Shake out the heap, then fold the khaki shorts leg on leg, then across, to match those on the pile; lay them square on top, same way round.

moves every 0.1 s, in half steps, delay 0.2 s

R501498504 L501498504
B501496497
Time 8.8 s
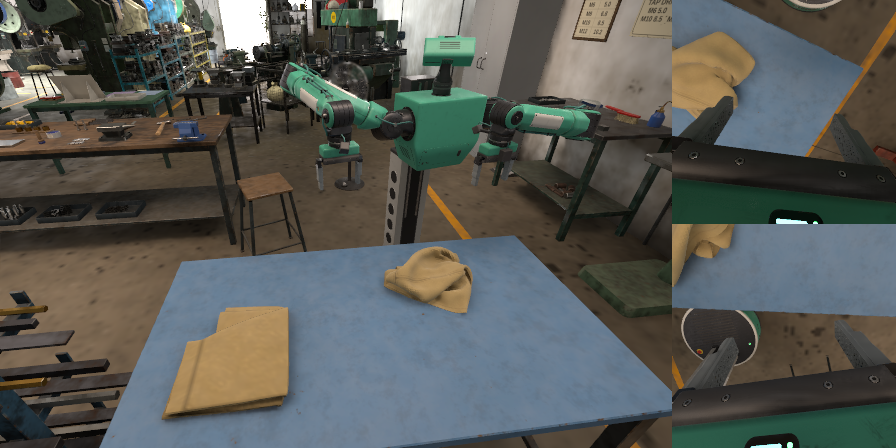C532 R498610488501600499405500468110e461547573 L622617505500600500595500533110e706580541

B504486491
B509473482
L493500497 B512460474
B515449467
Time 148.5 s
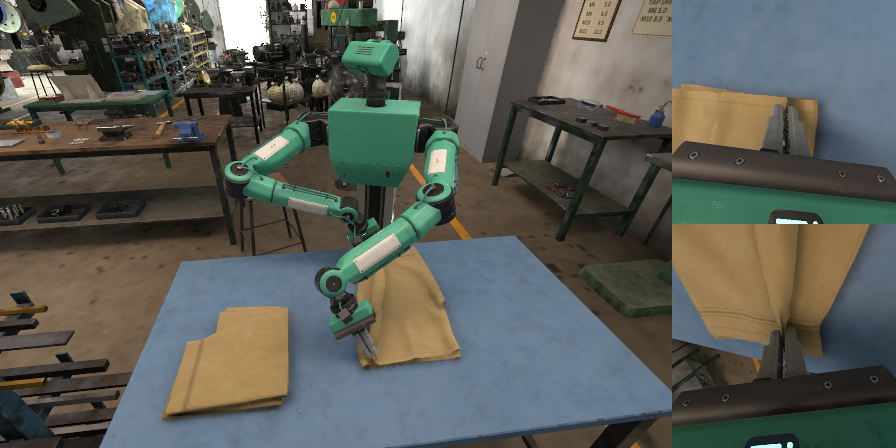C532 R532683495550586505414550490004e416611503 L517682387549577460414550490003e564611459

hold
R500498502
R500498502502500498500 L500498502
R498498502502500491500 L498496502500500498500
R496498503501500486500 L496496501501500494500
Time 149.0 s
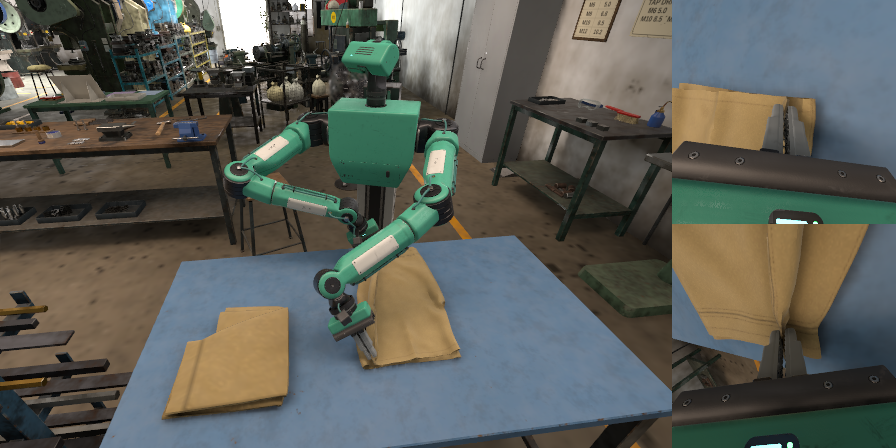C532 R532683495550586505414550490004e416611504 L517682387549577460414550490003e564611459

R494496503502500475500 L492496501501500492500
R494496503504500469500 L490496502501500492500
R493496503504500469500 L492494499500500490500
R494494503502500469500 L492494499500500490500
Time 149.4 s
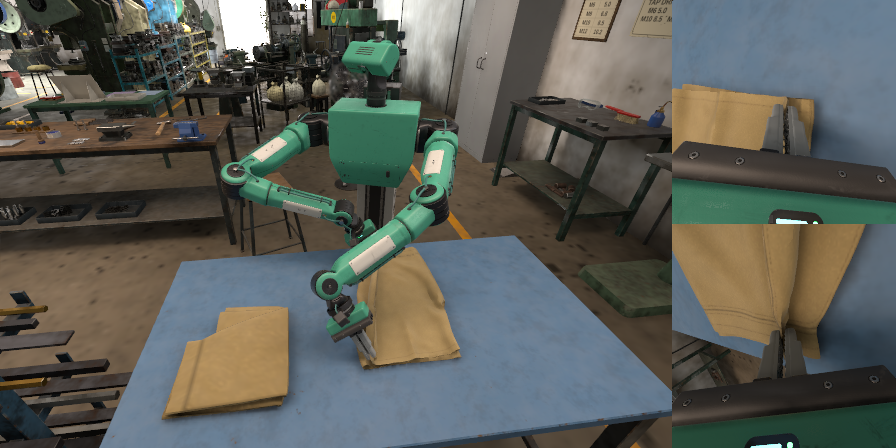C532 R531683495561579507421561491004e409616510 L515682387552575460416553490003e559612460

R494496501503500471500 L494494501501500492500
R494496501504500477500 L494496503501502494500
R496496503503500483500 L496496503
R500496502502500487500 L500498502499500496500
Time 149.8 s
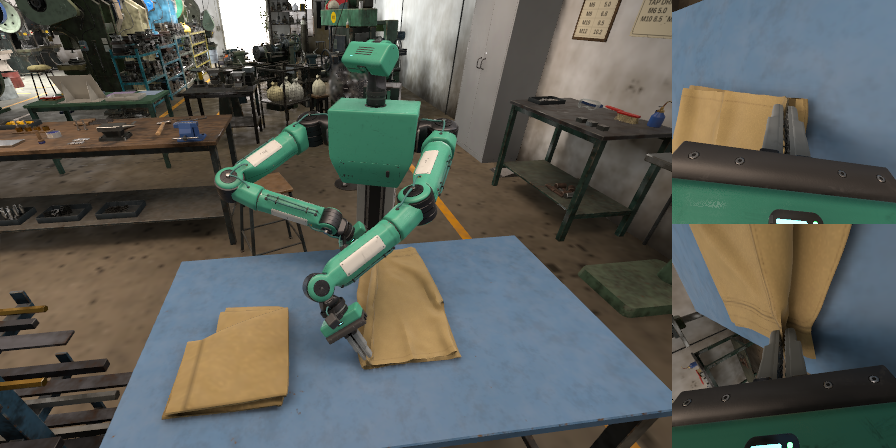C532 R529682495576564509436576493004e402624520 L513682386557572461420559491003e552613463

hold
L501498504
hold
hold
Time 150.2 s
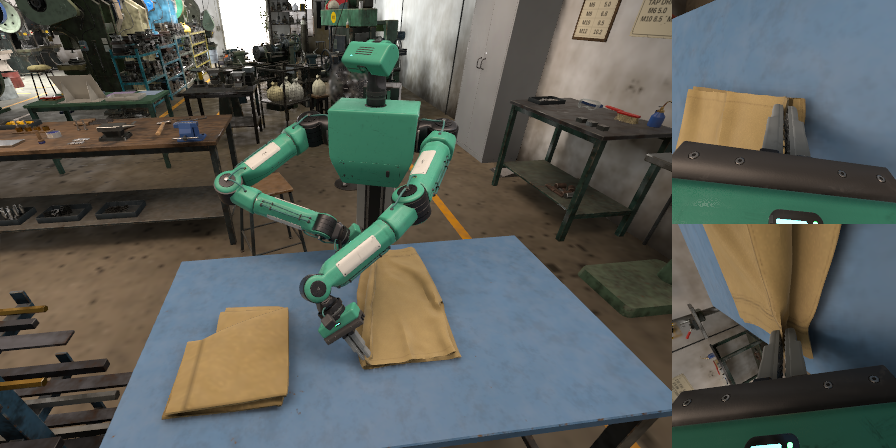C532 R528682495580559509442581493004e400627523 L513682386559571461421561491003e550614465

hold
hold
R503498504500500500510 L502496502500500500511
R503496504500500500518 L502496502500500500519
R500492502 L501492504
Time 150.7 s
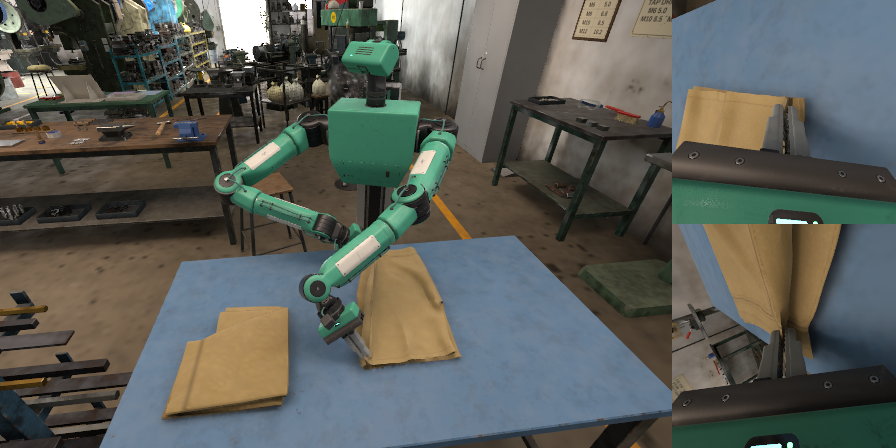C532 R528682495580559509442581494004e401627523 L513681386559571461421560491014e549614465

R496490501 L499490506
R492492501 L494486509
R490494500 L486482515500500502504
R480486500 L477466520
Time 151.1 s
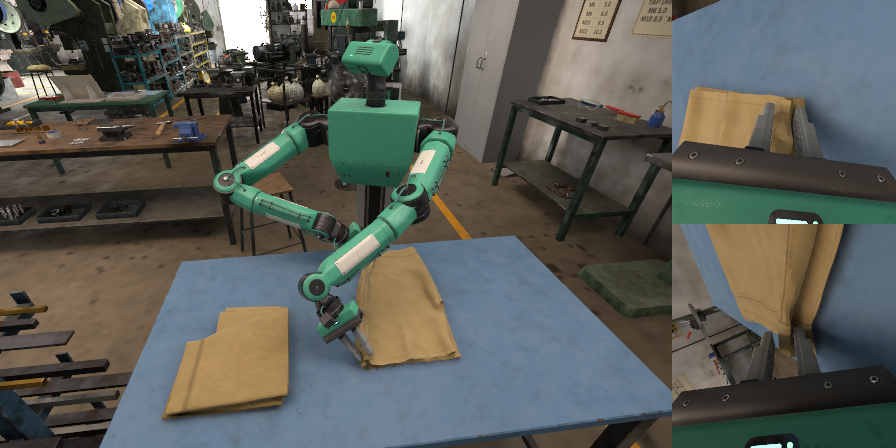C532 R527680495580559509442581493022e400627523 L512680387559571461421560491022e549613465

R471476499500500500504 L476450523501500504504
R467470498498500502500e477474517 L484446521501498514500
R469470498499500504500 L499450518502498522503
R473474497500500510500 L511456516503498526500
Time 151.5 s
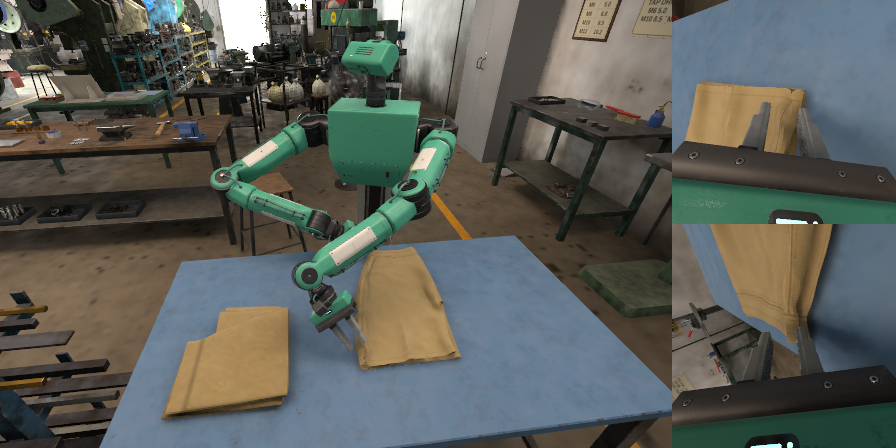C532 R522676495580559509441581493026e395624527 L506672391556574461418557491030e552607462

R475476497499500514505 L517456515503496528504
R473476497497500517500 L519458517503496528500
R473478499499500516500 L521460516503496526503
R473478499499500516500 L524462518503498526500
